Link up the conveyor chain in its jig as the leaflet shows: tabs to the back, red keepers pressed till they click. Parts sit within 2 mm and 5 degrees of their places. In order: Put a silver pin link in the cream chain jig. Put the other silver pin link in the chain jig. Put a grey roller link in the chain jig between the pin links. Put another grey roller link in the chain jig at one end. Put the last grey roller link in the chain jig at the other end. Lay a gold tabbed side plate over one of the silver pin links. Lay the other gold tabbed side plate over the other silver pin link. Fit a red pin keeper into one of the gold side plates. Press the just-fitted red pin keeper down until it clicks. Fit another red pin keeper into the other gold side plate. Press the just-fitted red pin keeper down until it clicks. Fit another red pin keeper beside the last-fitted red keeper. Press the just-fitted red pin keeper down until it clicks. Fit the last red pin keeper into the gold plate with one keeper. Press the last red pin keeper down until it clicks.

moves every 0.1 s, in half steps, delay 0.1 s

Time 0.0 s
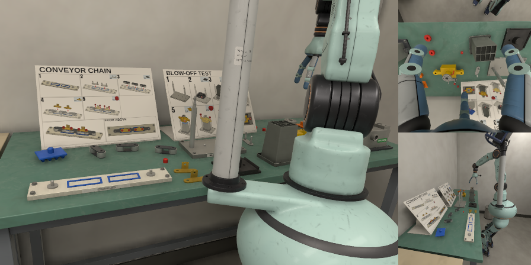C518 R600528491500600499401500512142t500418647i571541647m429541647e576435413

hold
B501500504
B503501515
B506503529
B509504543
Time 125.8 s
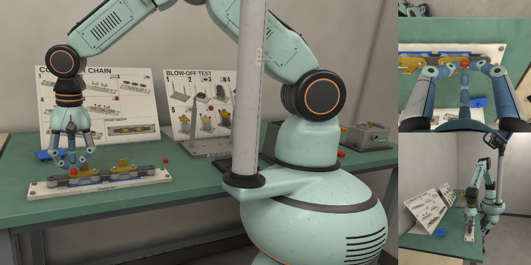C518 R425580417500600500401500511021t500482647i516509646m484510647e496467424

Rt500506500i496498500m504497500
Rt500506500i496498500m505497500
Rt500506500i496498500m505497500
Rt500506500i496498500m505497500
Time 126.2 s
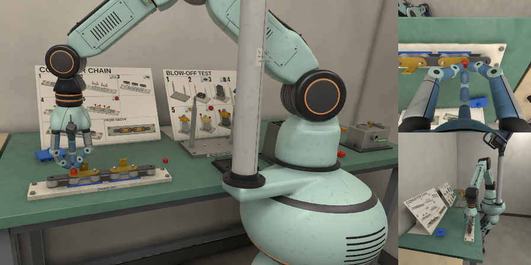C518 R425580417500600500401500511006t500491647i511506647m490506647e496467424

Rt500505500i496497500m505497500
Ri496497500m505497500
Ri495497500
R500504500t500504497i497498498m505497497
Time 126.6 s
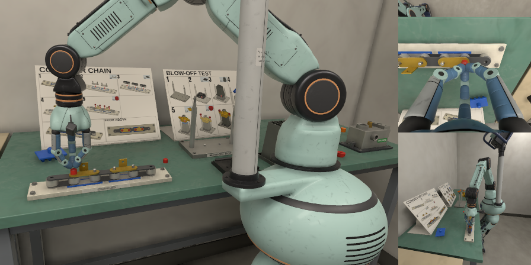C518 R425580417500600500401500511000t500493648i508504648m493504649e496467424

R500510500t500505497i496498497m506496496
R500514500i496498497
R500512500t500506497i494497497m507496496
R500514500t500510496i491495495m510494494
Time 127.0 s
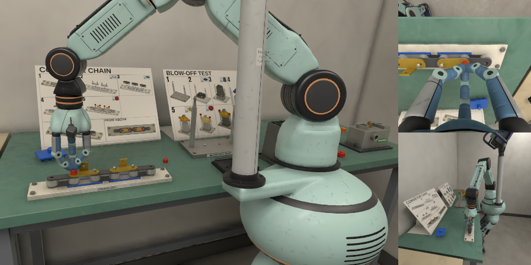C518 R425581417500600500401500511000t500494647i507505647m494504648e495468424

R500518500
hold
hold
hold
R497510500t500508496i492494495
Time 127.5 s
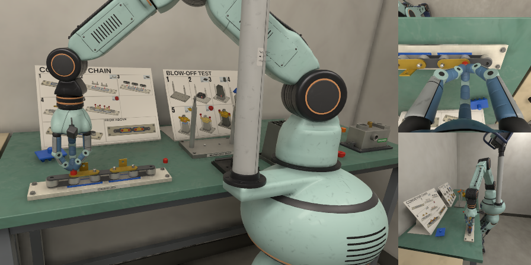C518 R425582417500600500401500511000t500495647i507506647m494505648e495468424

R497502500t500502498i496496497m504496496
R498500499t500492499i504501499m495501498
R498500499t500488499i510505500m489505499
R500500500t500487500
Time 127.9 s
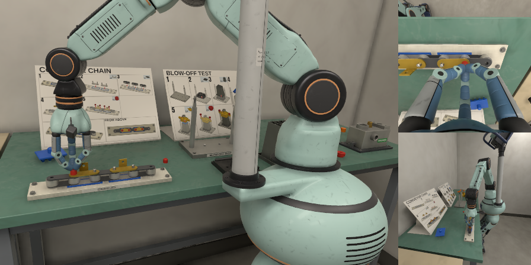C518 R425582417500600500401500511003t500491646i509505646m492505646e495468424

R500502500
R500508500
R500512500m498501500
R500512500
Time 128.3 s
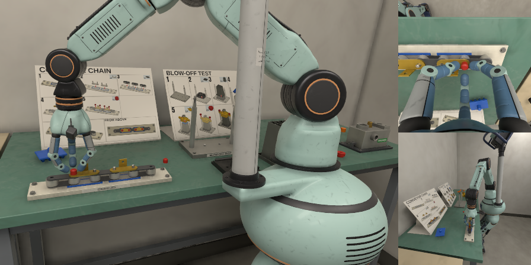C518 R425583417500600500401500511023t500480647i517510647m483510646e495468424

R500512500
hold
hold
R500500500
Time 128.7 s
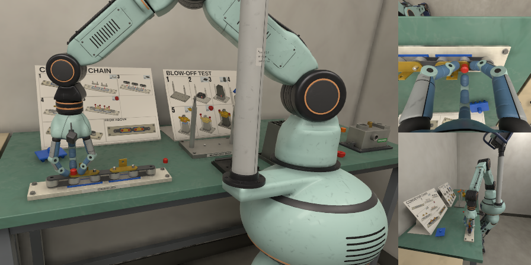C518 R425585417500600500401500511024t500480647i517510647m482510646e494469424

hold
Rt500505500i496497500m504498500
hold
Rt500505500i495497500m504497500
Rt500505500i495497500m504497500
Rt500501500i499500500m504497500
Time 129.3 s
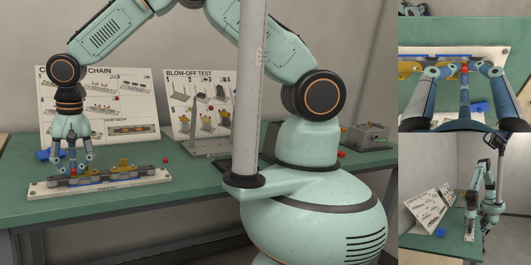C518 R425585417500600500401500511015t500485647i514508647m486508647e494469423

Rt500500499m504498500
Rt500504499i496497498m502499499
Rt500508497i491494496m505497497
Rt500510496i488493494m508496495
R500498500
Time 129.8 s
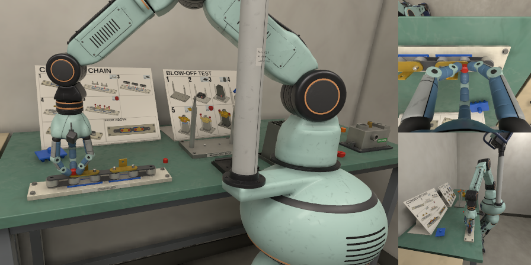C518 R425585417500600500401500511011t500486647i512507647m489506646e494469423

R499496502
R499496502
Rt500509496i489492494m509495495
Rt500510495i487492493m511494494
Rt500511495i486491492m512493493
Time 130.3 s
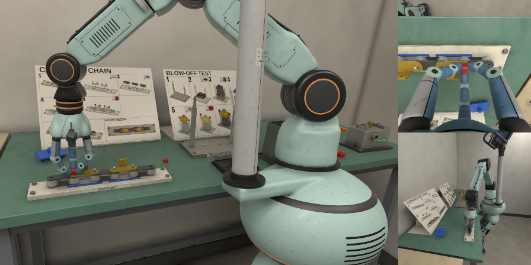C518 R425584417500600500401500511011t500487647i512507647m489506646e494469424

hold
Rm512494493
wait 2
R500500500t500506498i493495497m506497497
R500502500t500499500i499500500m500499500
R500502500t500498500i502501500m498501500
Rt500496500i503502500m496502500
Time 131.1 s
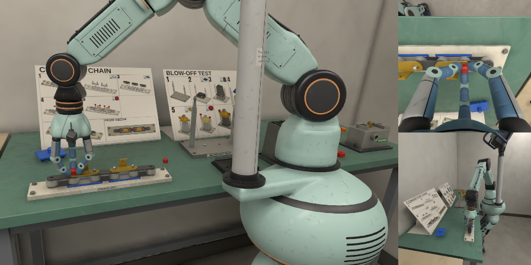C518 R425584417500600500401500511013t500485648i513508648m488506647e494469424

Rt500495499i505503499m495503500
Ri504502499m497502500
Rt500498499i502501499
Rm500501500
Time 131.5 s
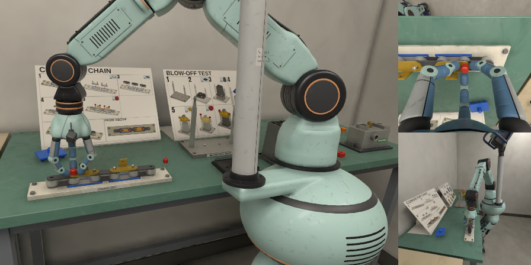C518 R425585417500600500401500511023t500481646i517510647m484509647e494469424

Rt500501500
hold
R500498500t500498500i502501500m497501500
R500484500
R502466504500502500500m498501500
R510448523500508503500
R524438548500518503500
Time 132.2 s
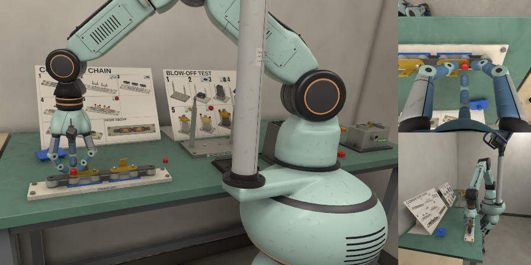C518 R425580418500600500401500512027t500478646i519511647m481510647e498465425

R538450579501530506500
R548474602501538506500
R553484613501540506500
R554484614501542508500
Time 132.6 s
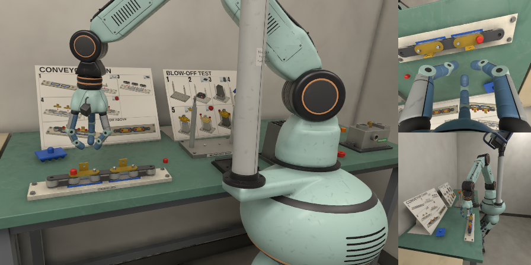C518 R433571433496600501405496531027t500478646i519511647m481511647e506457432

R556484615501542508500
R554484614500542507500
R554484614500542507500
R556482615500542507500
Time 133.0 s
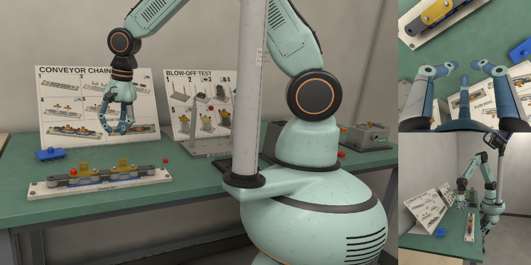C518 R446567461489599503423490563027t500478646i519511647m481511647e520449444

R557482613498544509500
R558484612497544510500
R560486610496544512500
R562486610496546512500
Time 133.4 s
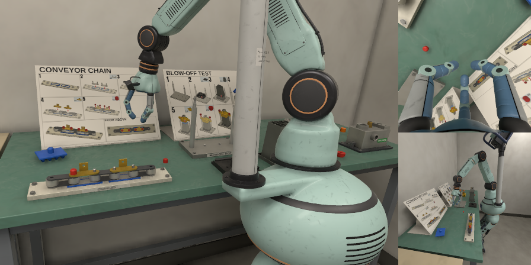C518 R457564483484599505445487582027t500478646i519511647m481511647e528447449

R568486606496548515500
R573486603494550518500
R583488593493552520500
R593492586492552521500
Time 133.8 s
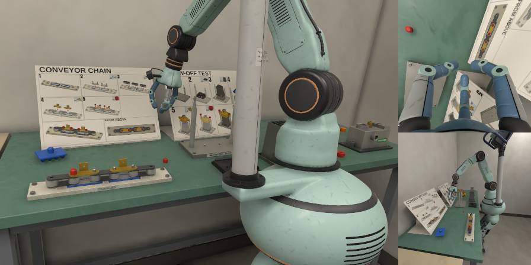C518 R475560509473596508485488598027t500478646i519511647m481511647e540444456

R600494576491546518500
R607496571490542517500
R607498564489540514500
R611498562490538513500
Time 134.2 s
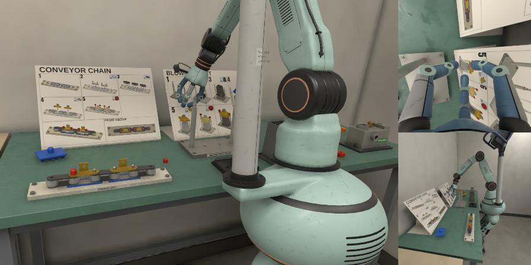C518 R497559525462592512521496598027t500478646i519511647m481511647e550443460

R613500560489534512500
R614500558488534513500
R614500558487532510500
R615500560487532510500
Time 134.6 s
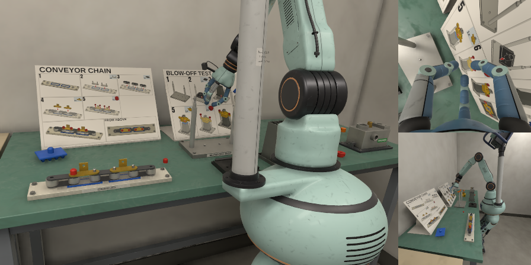C518 R522558538456589514546508589027t500478646i519511647m481511647e559445466

R611500556487530510500
R613500556486532512500
R613502556486532512500
R617506558483534512500
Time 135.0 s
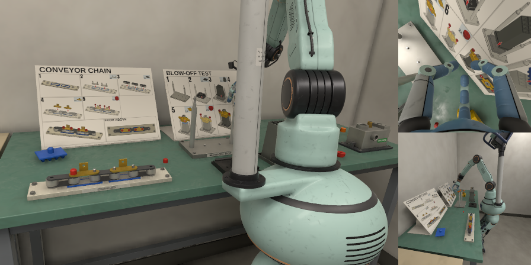C518 R543558549452587516562520576027t500478646i519511647m481511647e567448472

R612510557482536514500
R613514560481538516500
R608522559477542518500
R603532560473548522500
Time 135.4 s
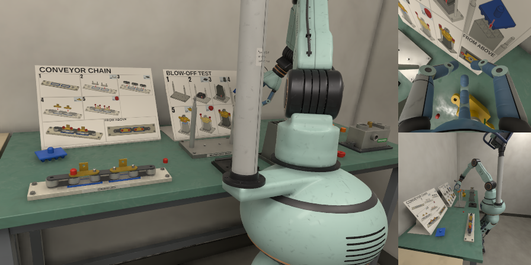C518 R571560563447583517577539549027t500478646i519511647m481511647e583461486

R577546554469552527500
R550560543468552529500
R526568532465550529500
R509568524468546529500
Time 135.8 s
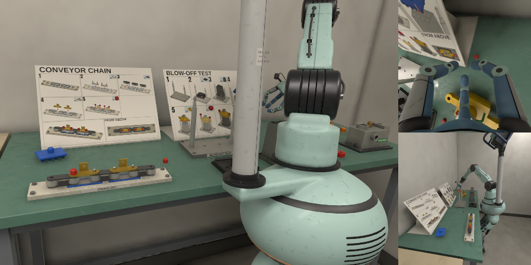C518 R586571573438576520578563506027t500478646i519511647m481511647e595478496

R501552518476534522500
R499534512485522514500
R499518504492512507500
hold
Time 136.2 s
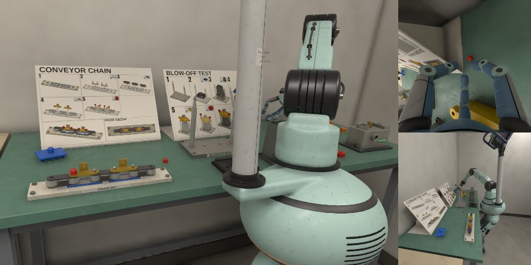C518 R587580577432570522567572480027t500478646i519511647m481511647e598486499

hold
R499500502
hold
hold
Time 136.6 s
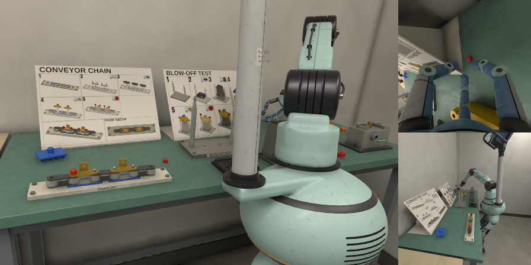C518 R587581577432569523566572478027t500478646i519511647m481511647e598486500

hold
R492508501
R484520505
R477528508
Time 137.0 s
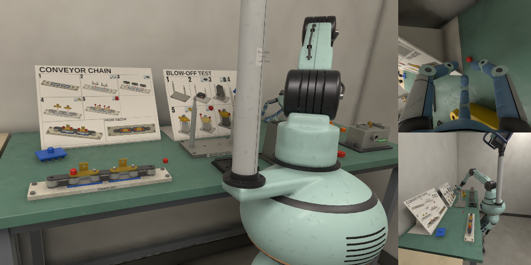C518 R586583577432569523566572478027t500478646i519511647m481511647e598487500

R471532508
R471534508
R471534508
R475528506
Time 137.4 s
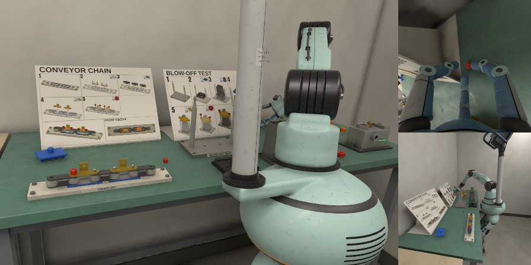C518 R579591579432569523566572478027t500478646i519511647m481511647e595492503

R481522506
R489512502
R494506501
hold
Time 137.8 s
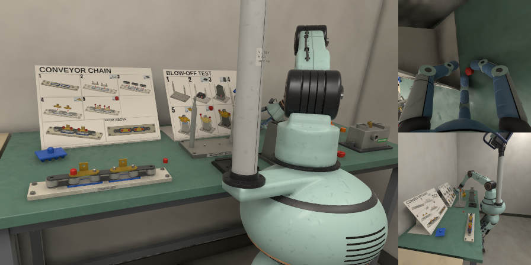C518 R576593580432569523566572478027t500478646i519511646m482510646e593494504

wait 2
Rt500504500i496498500m504499500
hold
Rt500504500m504498500
Rt500504500i496498500m504498500
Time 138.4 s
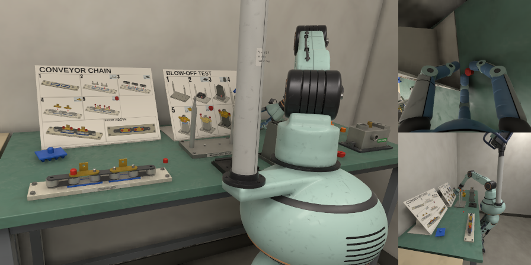C518 R576594580432570523566572478020t500482646i516509646m485509646e593494504

Rt500504500i496498500m504498500
Rt500504500i500501500m500501500
Rt500504501
Rt500504500
